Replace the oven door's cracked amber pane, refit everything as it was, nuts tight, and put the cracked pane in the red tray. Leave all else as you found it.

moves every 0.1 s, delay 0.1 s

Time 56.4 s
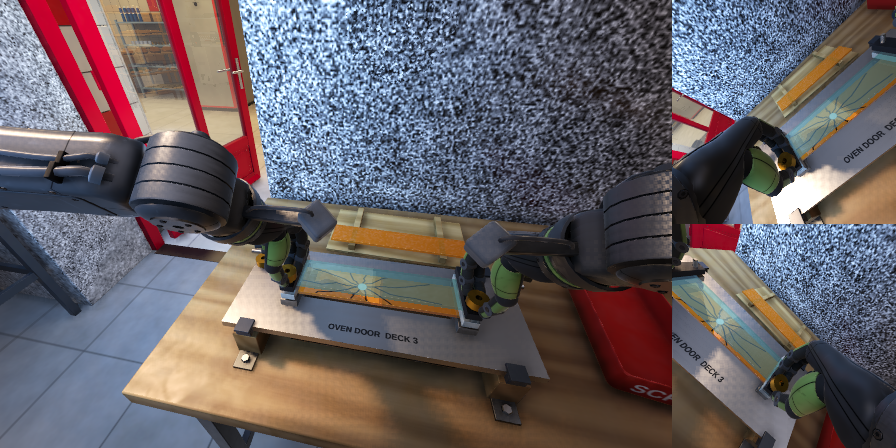C537 R547576312500600499491501600019t515530624i524564625m506563625r490540559l479540553e617518252 L481574326500600500478500402018t516471623i523439624m505437625r490460561l479461555e398521301

R500498499501457500500t502526490i497486496m499487495 L499499499499457501500t501476492r500499497l500499498e546467504
R500498499500456500500r499501499l500501499e511532506 L499499498500456500500
R499499500500456500500i497486495e508540519 L499499498500455500500
R500499499500452500500r499501499e502538527 L500499498499452500500r499499499l500499499e545478498
R500499498500447499500 L500499498499448500500e547474490
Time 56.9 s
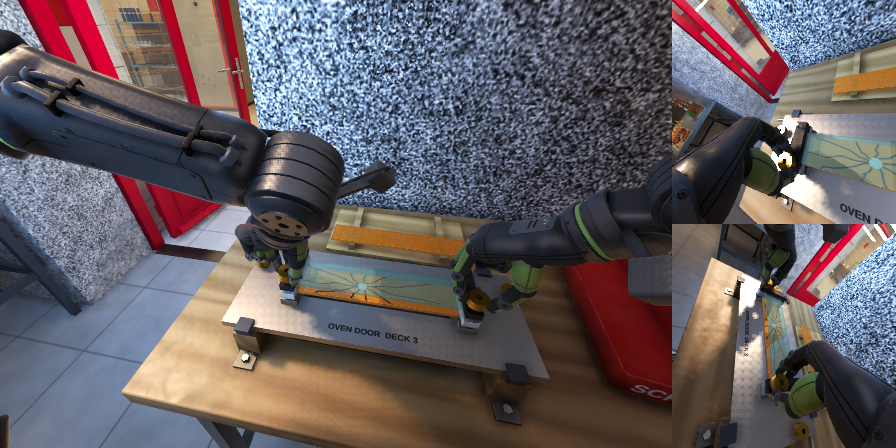C537 R547575312500600500415500553018t516531624i524565626m505563625r490541557l478542551e624539254 L480574326500600501565500424018t515471624i523439624m506437626r490459557l479460552e426504304

R499500498500445499500 L500499497499445500500e543481491
R499500498499446500500t500524491i497484495r500502499 L500499497499445500500r500499499l500499499e538487492
R499500497499462500500 L500499497499463500500
R499500497499484500500 L501499497500486500500
L501499497500497499500
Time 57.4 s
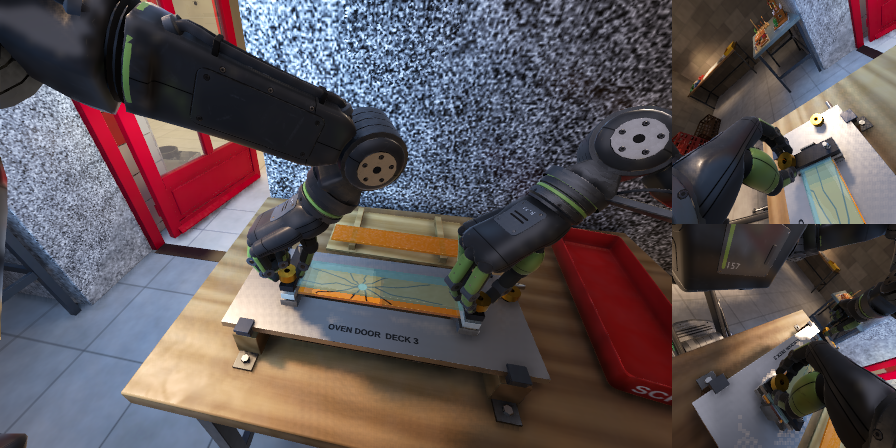C537 R547575312499600501404500473018t515531624i523565625m505563625r490543556l478542551e618543268 L480574325499600500600501498018t516471624i523439624m506437626r490458556l478458551e442498300

hold
Rt501521492i498487496m500489495 Lt499480493i499509497m499514494r500499500
R500500497499501499500t501509497i499495498m500495498 L501499498499502499500t500491498i500504499m500506498
R500500497500504499500t500499500i500501500m500501500 L501499498499506499500t500501500i500499500m500499500r500501500
R500499498500521499500t501497500i500503500m500503500 L501499497499522499500t500503500i500497500m500497500r500501500e492497496
